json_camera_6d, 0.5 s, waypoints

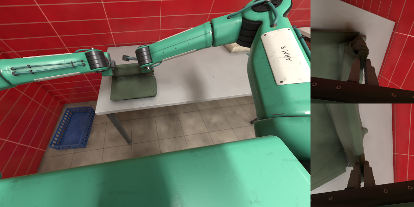R -68 -242 657, -12 -22 97, -11 -97 -23, 7. L -261 -217 638, -12 -22 97, -10 -97 -23, 10. Base. Head -9 54. Camera 549, 0 -58 -82
{"right": {"position": [-0.068, -0.242, 0.657], "rotation": [-0.987, 0.132, -0.096, -0.106, -0.967, -0.232], "gripper": 0.007}, "left": {"position": [-0.261, -0.217, 0.638], "rotation": [-0.988, 0.125, -0.092, -0.101, -0.967, -0.235], "gripper": 0.010}, "base": [0.000, 0.000, 0.000], "head": [-0.149, 0.951]}

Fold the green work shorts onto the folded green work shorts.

{"right": {"position": [-0.067, -0.237, 0.658], "rotation": [-0.987, 0.127, -0.101, -0.100, -0.966, -0.238], "gripper": 0.004}, "left": {"position": [-0.261, -0.213, 0.638], "rotation": [-0.988, 0.127, -0.090, -0.103, -0.966, -0.239], "gripper": 0.006}, "base": [0.000, 0.000, -0.001], "head": [-0.147, 0.950]}
